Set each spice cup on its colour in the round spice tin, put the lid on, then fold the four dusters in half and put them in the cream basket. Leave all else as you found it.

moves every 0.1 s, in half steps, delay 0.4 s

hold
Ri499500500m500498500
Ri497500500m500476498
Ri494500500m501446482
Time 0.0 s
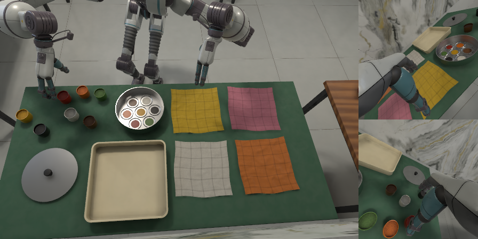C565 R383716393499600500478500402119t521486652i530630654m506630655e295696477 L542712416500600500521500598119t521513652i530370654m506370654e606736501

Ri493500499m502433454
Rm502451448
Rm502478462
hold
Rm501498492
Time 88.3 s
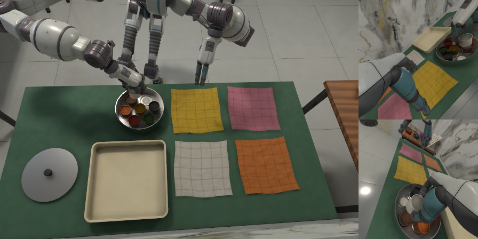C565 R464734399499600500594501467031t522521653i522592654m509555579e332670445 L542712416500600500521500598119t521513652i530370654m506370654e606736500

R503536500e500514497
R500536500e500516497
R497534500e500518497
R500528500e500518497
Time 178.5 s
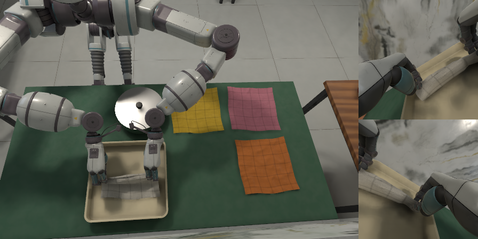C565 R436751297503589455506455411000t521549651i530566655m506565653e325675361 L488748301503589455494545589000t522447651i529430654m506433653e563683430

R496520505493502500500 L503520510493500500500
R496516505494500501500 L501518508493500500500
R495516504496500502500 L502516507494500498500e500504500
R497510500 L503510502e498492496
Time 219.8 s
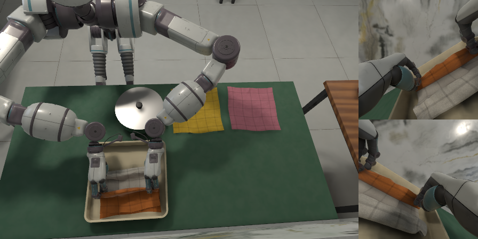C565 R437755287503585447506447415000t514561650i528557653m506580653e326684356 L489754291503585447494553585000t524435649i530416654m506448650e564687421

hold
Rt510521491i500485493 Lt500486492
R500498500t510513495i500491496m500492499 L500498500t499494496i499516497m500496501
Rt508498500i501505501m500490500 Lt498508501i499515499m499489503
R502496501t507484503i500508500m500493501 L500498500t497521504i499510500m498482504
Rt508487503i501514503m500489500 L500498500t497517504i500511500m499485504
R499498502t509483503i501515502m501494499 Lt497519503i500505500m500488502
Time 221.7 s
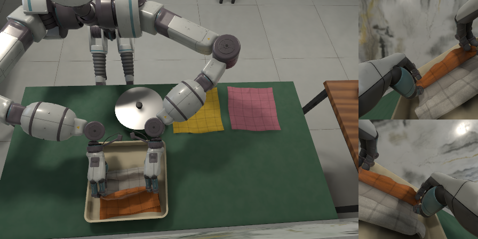C565 R437754287503585447505447415018t522540653i529580654m506576654e326683357 L488752291503585448495552585021t521462653i530420655m506422654e564686421

R499472522507500500500t500498500i500498500m500502500 L499474522507500500500t500501500i500499500m500499500
R499472522509500502500t500495500i500502500m500505500 L500472520507500500500t500504500i500496500m500496500
R497474523509500502500t500499500i500499500m500501500e494472505 L499472522509500502500t500501500i500499500m500499500e506484512
R498474529512500501500t500495500i500504500m500504500e491472506 L498472529512500501500t500504500i500496500m500496500e509482517
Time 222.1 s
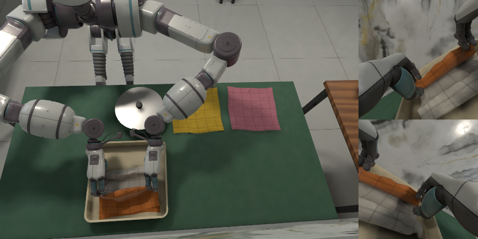C565 R437751289503586449506449414026t521536653i529584654m506581655e325680357 L488749293504586449495551586027t521466653i530418655m506418654e565684422

R498472536514500501500t500499500i500501500m500501500e490472507 L499472534514500501500t500501500i500499500m500499500e504476518
R496472545520500500500t500496500i500504500m500504500e488472509 L497472543519500502500t500504500i500496500m500496500e506468522
R497474553524500501500t500499500i500501500m500501500e488470509 L495474549524500501500t501501500i500499500m500499500e504470518
R498476556526500502500t500496500i500504500m500504500 L496476555527500501500t501504500i500496500m500496500
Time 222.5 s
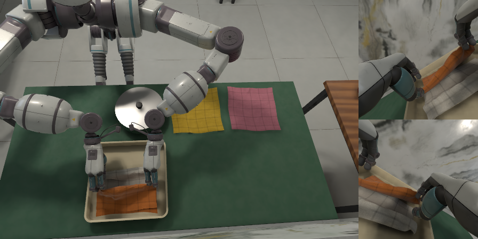C565 R437745294503589454506454412032t521532653i530585654m506584655e323676358 L488743298503589454494546589033t521468653i530415655m506416654e566680425

R496476558526500502500t500499500i500501500m500501500 L496476555526500502500t500501500i500499500m500499500
R495476556526500502500t500496500i500504500m500504500e491474508 L496476555528500503500t500505500i500497500m500496500e502484514
R496476558528500503500t501499500i500501500m500501500e493472510 L496476555529500502500t500501500i500499500m500499500e502476514
R498476556526500502500t501496500i500504500m500504500e492478507 L497478553527500501500t500504500i500496500m500496500e501466516
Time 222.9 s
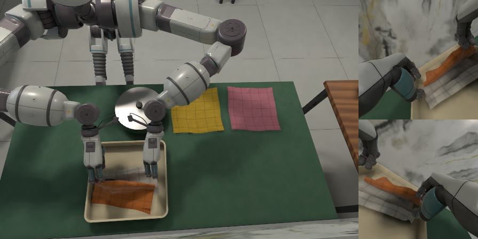C565 R436740304503594466506466406038t521529653i530587654m505587655e321670360 L488738308503594466494534594038t521471653i530412655m506412655e568674430

R496482552526500502500t500494500i500505500m500505500e494484505 L497480550524500501500t500506500i500495500m500495500e497474510
R497482538519500502500t500494500 L497482538519500502500m500495500e498486506
R499490524513500502500 L499490524514500501500
R500494510507500500500 L500498510
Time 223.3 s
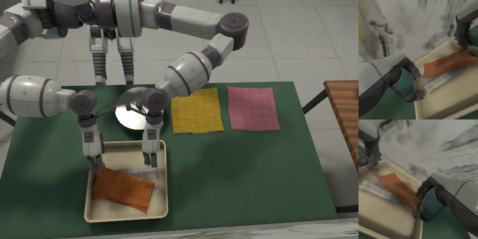C565 R435735317501599485506485401044t521526653i530591655m505591655e319665362 L487733321501599485494515599045t521474653i530410655m506409655e569669434

hold
L500500500
R500502500
hold
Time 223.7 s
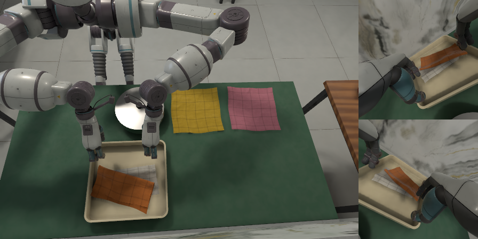C565 R434731327500600499506499400054t521521653i530595655m505595655e318662362 L486730330500600499494501600055t521480653i530405655m506404655e569666437

hold
R500504493 L499506492
R502512484t500502500i500498500m500498500 L499514484t500498500i500502500m500502500
R503522470 L501526473
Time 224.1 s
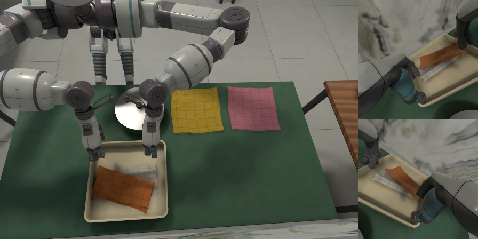C565 R434731327500600500506500400055t521520653i530595655m505595655e317662363 L486729330500600500494500600055t521480653i530405655m506404655e569665437

R506530459t500504500 L502534464t500497500
R507534455t500502500e510516493 L502538458i500502500
R505534454t500506499i500497499m500498499 L501538456t501493499i500505499m500502499
R507532455t500501500i500499500m500498500 L502538458t500498500i500503500m500503500
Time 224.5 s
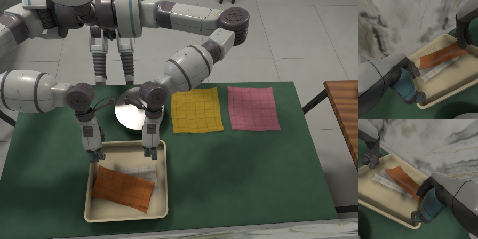C565 R434733325500600500506500400053t521521653i530595655m505595655e318663362 L486731328500600500494500600054t521479653i530405655m506405655e569665435

R506532456t500502500i500496500m500496500 L499536462t500497500i500503500m500502500
R504532465t500505499m500498500 L500534470t500490499i500507499m500504500
R503530477t500501500i500500501e506514495 L501532478t500499500i500501500m500502500e497506488
R503528490i500499500m500499500e504510498 L500528490t500496500i500503500m500503500e497510490
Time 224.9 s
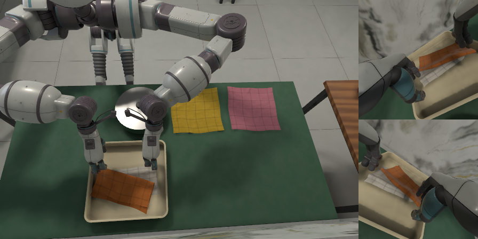C565 R436740315500600500506500400047t522526653i530592654m505593654e320667360 L486740319500600501494499600046t522475653i530409654m506407654e566667429

R501526498t500506499i500494499m500497499 L501526498t500505501i500497501m500500501e501512496
R500528500t500499500i500498499m500499500 L500526503500498500500m500500501e499514494
R500528500i500501500 L499526502m500499500
R500528500 L500526500
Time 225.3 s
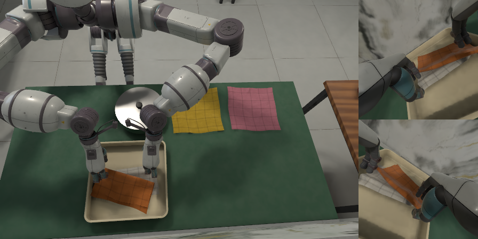C565 R436747308500600500506500400042t522528653i530591655m505590654e323672359 L486747313500600500494500600037t522470653i530413654m506410654e563668423

R500526500 L500524500
R500524500 L500522503
R500520500 L499518504
R500514500 L500514510
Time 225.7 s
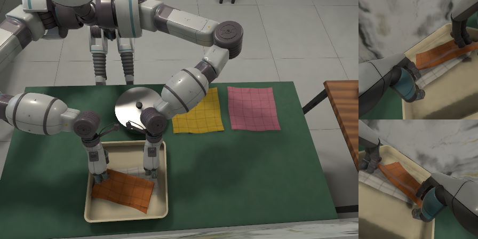C565 R437753308500600500506500400041t521528653i530589654m505589654e323675358 L486753313500600501493499600042t522473653i530411655m506410655e563671422

R500508500 L499508512
L500504510
L500500507
hold
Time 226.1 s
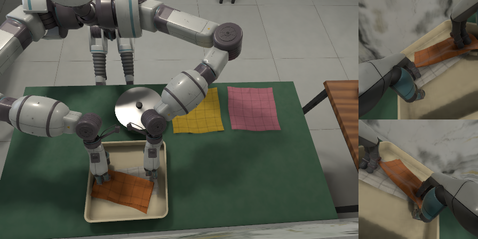C565 R437757308500600500506500400042t521527653i530589654m505588654e323678358 L486757314500600500493500600042t522473653i530411655m506410655e563672421

hold
hold
R500496500 L500496500
R500488500e499488502 L500488500
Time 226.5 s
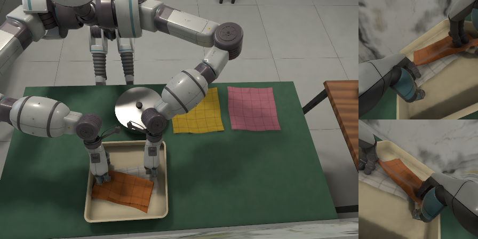C565 R437758308500600500506500400042t521527653i530589654m505589654e323679358 L486758316500600500493500600042t522473653i530411655m506410655e564673422

R500476500e498478503 L500478500
R499468502 L500470500
R499466502 L500466500
R500466500 L500466500
R502464501 L500466500e504496508
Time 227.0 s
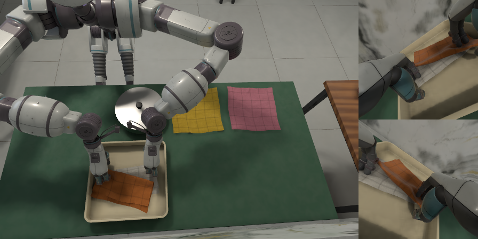C565 R437756308500600500506500400042t521527653i530589654m505589654e323678358 L486756316500600500493500600042t522473653i530411655m506410655e564672422

R499464504t500498500i500501500m500502500 L500466503t500501500i500499500e502496507
R498464516 L500464513i500498500m500499500
R495462529t500498500i500502500m500503500 L500462523i500499500
R493466545t500497500i500503500m500503500 L499462534t500503500i500497500m500497500
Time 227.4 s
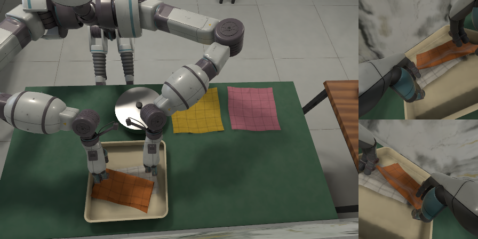C565 R436749308500600500506500400042t521527653i530589654m505589654e323674358 L486749316500600500493500600042t522473653i530411655m506410655e564669424

R493468555i500502500e484470511 L500460540t500501500i500499500m500499500
R493468555t500496500i500504500m500503500e487470510 L500462543t500504500i500496500m500497500
R493468552t500498500i500502500e490472510 L501464541t500501500i500499500m500500499
R494476541t500497500i500503500m500503500 L501474531t500504500i500496500m500497500
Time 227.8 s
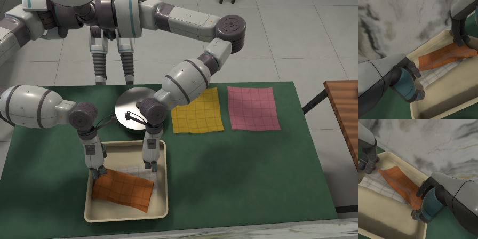C565 R436741313500600500506500400046t521525653i530591654m505591654e321670360 L486741319500600500493500600044t522474653i530410655m506409655e565667427

R497484528 L500482520t500503500m500497500
L500492507t500503500
hold
hold
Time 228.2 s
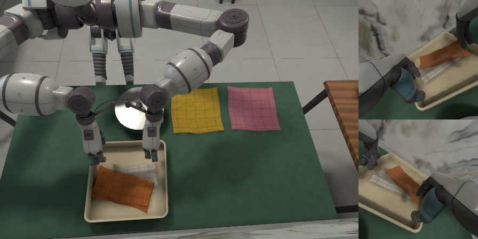C565 R434734325500600499506499400053t521522653i530595654m505595654e318664362 L487733328500600500493500600049t521477653i530407655m506407654e568666434

R500500500 L500500500
hold
B499502500
B497505500
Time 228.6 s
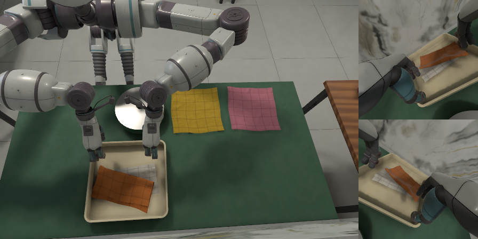C565 R434733327500600500506500400056t521520653i530596654m505596654e317663362 L487731330500600500493500600055t521480653i530404655m506404654e569666436

B494509500
B491512500
B489516499
B487519499
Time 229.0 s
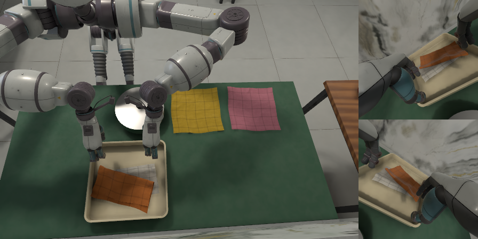C565 R434733327500600500506500400056t521520653i530596654m505596654e318663362 L487731330500600500493500600055t521480653i530404655m506404654e569665436

B485522499
B483525500
B481528500
B479531499
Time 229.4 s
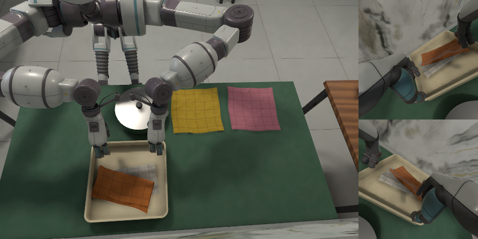C565 R440733332500600500506500400056t521520653i530596654m505596654e322663366 L492731335500600500493500600055t521480653i530404655m506404654e574665440

B478533499
B477534499
B476535499
B475537499
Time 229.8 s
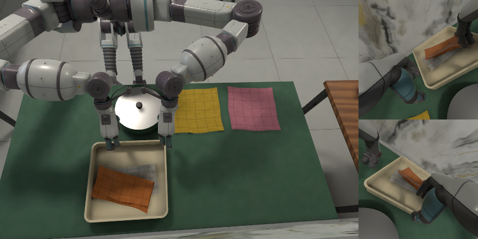C565 R450733340500600500506500400056t521520653i530596654m505596654e332663375 L502731343500600501493499600055t521480653i530404655m506404654e584665448

B474538499
B474539499
B473539499
B473539500
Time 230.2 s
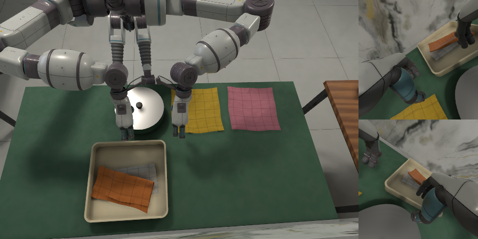C565 R464733351500600500506500400056t521520653i530596654m505596654e345663386 L516731354500600501494500600055t521480653i530404655m506404654e597665458

B474539500
B475538499
B475537499
B476535499
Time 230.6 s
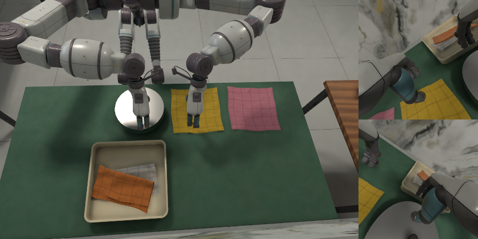C565 R479733364500600500505500400056t521520653i530596654m505596654e361663399 L532731367500600500494500600055t521480653i530404655m506404654e613665471

B477533499
B479531499
B480529499
B482527499
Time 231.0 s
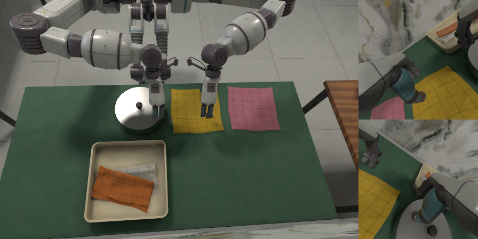C565 R494733376500600500505500400056t521520653i530596654m505596654e376663412 L547731379500600500494500600055t521480653i530404655m506404654e629666483

B484524500
B486521500
B488518500
B490514499
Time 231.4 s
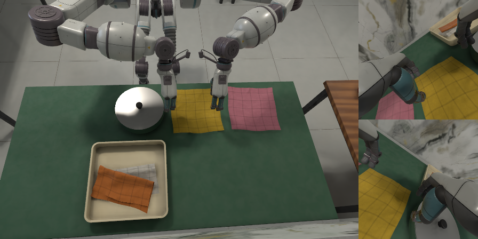C565 R506733387500600500505500400056t521520653i530596654m505596654e389663422 L559731389500600500494500600055t521480653i530404655m506404654e641666493

B492511499
B495507500
B498504500
hold
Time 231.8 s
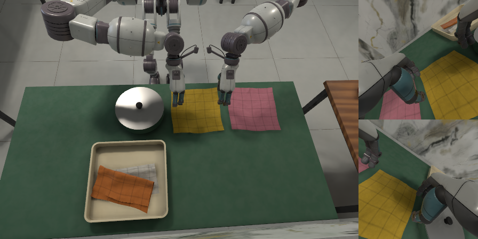C565 R515733393500600500505500400056t521520653i530596654m505596654e398663429 L567731396500600500494500600055t521480653i530404655m506404654e650666500

hold
hold
hold
hold
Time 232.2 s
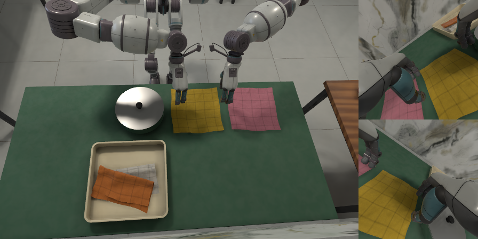C565 R517733395500600500505500400056t521520653i530596654m505596654e401663432 L570731397500600500495500600055t521480653i530404655m506404654e654666502

hold
hold
hold
R498506499 L497508500
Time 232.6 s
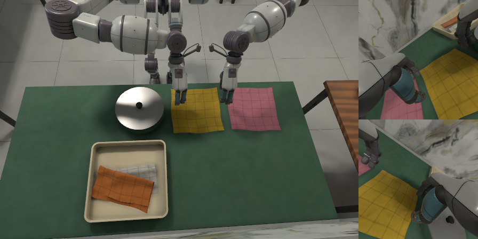C565 R517733395500600500505500400056t521520653i530596654m505596654e401663432 L569731397500600500495500600055t521480653i530404655m506404654e653665502

R497516498503500500500 L497516500502500501500
R495532496 L493532500504500501500
R492544494504498501500 L491544498
R489552494507498500500e492526497 L488554499506498499500
R489554494506498499500e492524497 L490556500506498499500
R494552495503498500500 L490552500504498501500
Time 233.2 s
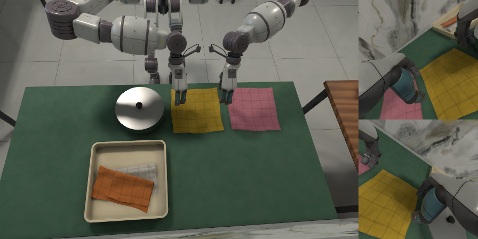C565 R517735395500600501505501400056t521520653i530596654m505596654e401664432 L569733397500600501495499600055t521480653i530404655m506404654e653666502

R495548496503500500500 L494550501
R497540498 L497542500
R497538500 L499538502
R500532500 L499530502
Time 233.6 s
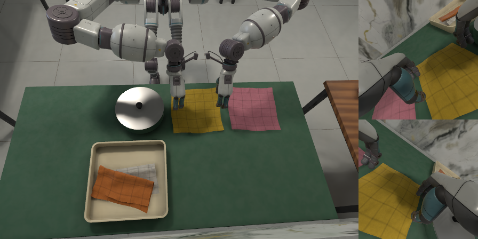C565 R515745394500600504506504400056t521520653i530596654m505596654e399669431 L567743397500600505494495600055t521480653i530404655m506404654e652667497

R502526501e504506498 L500524500
R502522501e504504498 L500522500e501512496
R500514500 L500518500
R500516500 L502516501
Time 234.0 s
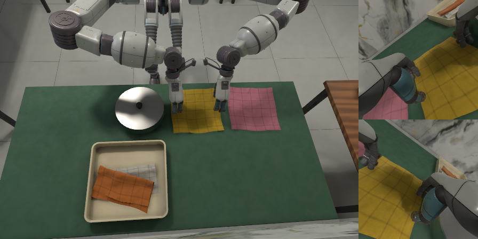C565 R514754394500600506506506400056t521520653i530596654m505596654e399676430 L566753398500600506493494600055t521480653i530404655m506404654e651670494

R500510497 L498510499
R500510500 L500508500
R499508502 L500510500i500499500
R499508502502500501500 L500510500
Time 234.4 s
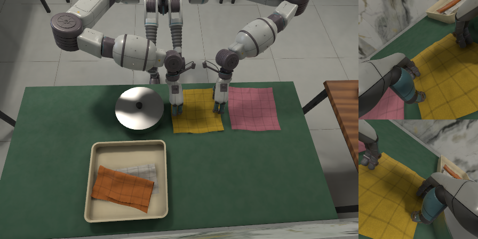C565 R514759394500600506506506400056t521520653i530596654m505596654e400677430 L566758398500600506493494600055t521480653i530404655m506404654e651673493

Li500498500
Rm501499501
Li500498500
Rt500502500i500499500 Lt500498500i500501500m500502500
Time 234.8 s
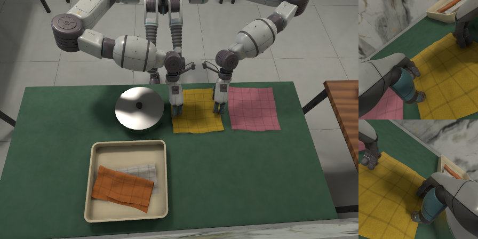C565 R514760394500600505506505400056t521520653i530596654m505597654e400678430 L566759397500600505493495600055t521480653i530405655m506404654e651673493

L500508503t500496500i500502500m500501500
R499508504t501508500i500496500m500498500 Lt500498500i500501500
Rt500502500i500497500m500497500 L501508506i500501500
R500508507t500503500m500498500 L500508507t501493499i500505500m500503500
R500508507t501510498i500493499m500493499 L500508507t500499500i500501500m500501500
R500508507t500501500i500498500m499500500 L500508507t500496500i501500500m500505500
R500508507m500499500 L501508508i501500500m500505500
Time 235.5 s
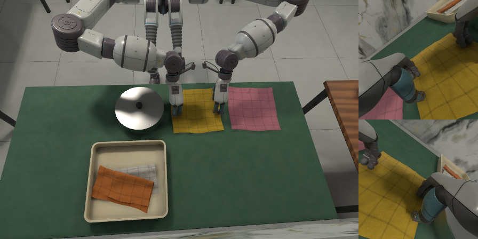C565 R514760394500600505506505400053t521523653i530595654m506597654e400678430 L566759397500600504493496600053t521477653i530405654m506404654e651673493

R498506509t500503500i500497500m500497500 L500508510t500496500i501500500
R498508509t500498501i500500501m500500501 Lt499500500i500501500m500501500
R500508507t500502500i500497500m500500501 L500508507t500494499i500505500m500504499
R500508507t499502501i500496500m500499500 L500508510t500501500i500501500m500501499
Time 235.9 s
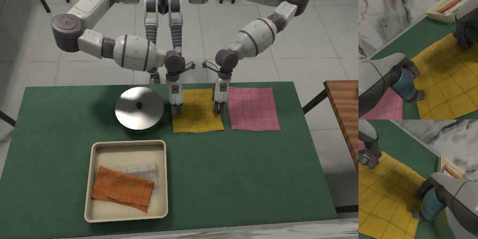C565 R514760394500600505506505400042t522530652i530589654m506597654e400678430 L566759398500600504493496600051t522475653i530402655m506405655e651673494

R500508507i500494500m500499500 Lt500497500i500505500
R500508507t500503500m500499500 L501508508i500501500
R500508507t500504500i500495500m500499500 L500508507i500501500
R498508509t500504500m500499500 L500508510t500497500i500501500m500500501
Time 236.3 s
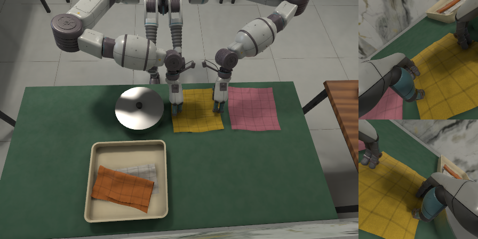C565 R514760396500600505506505400046t522528653i530589655m506600655e400678430 L566759399500600504493496600048t521472653i530402655m506405655e651673494

R498508509i500496500m500499500 Li500501500m500499500
R500508507t500503500m500499500 L500508507t500498500i499500500
R500508507t500503500i500496500m500499500 L500508507t500497500i499500500
R500508507t500503500m500499500 L501508508t500498500
